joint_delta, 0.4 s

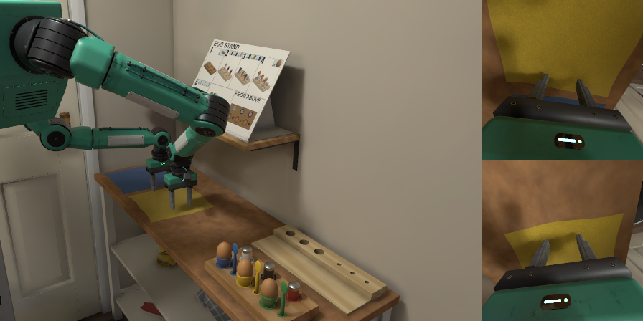R joints 60 33 -106 84 64 -57 -6, 528 -183 32, 0 1 -100, -93 36 0, 55. L joints 28 -11 -28 56 4 -86 100, 593 -13 30, -1 1 -100, -94 34 1, 57. Torso joints 866. Base. Camera -479 -1172 741, 76 54 -35, 59 -81 3

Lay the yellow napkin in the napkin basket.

R492492496482499511495500 L504497501475499522499500 B500500500
